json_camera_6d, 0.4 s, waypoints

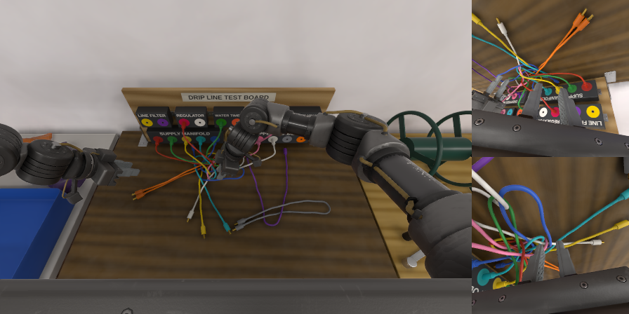R -56 59 734, -37 56 74, 4 81 -59, 21. L -317 36 612, 37 12 92, -77 -52 37, 28. Base. Head 0 54. Camera 724, 0 -58 -81
{"right": {"position": [-0.056, 0.059, 0.734], "rotation": [0.928, 0.193, 0.320, 0.035, 0.808, -0.589], "gripper": 0.021}, "left": {"position": [-0.317, 0.036, 0.612], "rotation": [-0.527, 0.844, 0.100, -0.767, -0.522, 0.373], "gripper": 0.028}, "base": [0.000, 0.000, 0.000], "head": [-0.001, 0.948]}

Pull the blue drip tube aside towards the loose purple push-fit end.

{"right": {"position": [-0.058, 0.084, 0.771], "rotation": [0.927, 0.193, 0.321, 0.035, 0.809, -0.587], "gripper": 0.021}, "left": {"position": [-0.316, 0.036, 0.612], "rotation": [-0.527, 0.844, 0.100, -0.767, -0.522, 0.373], "gripper": 0.028}, "base": [0.000, 0.000, 0.000], "head": [-0.001, 0.947]}
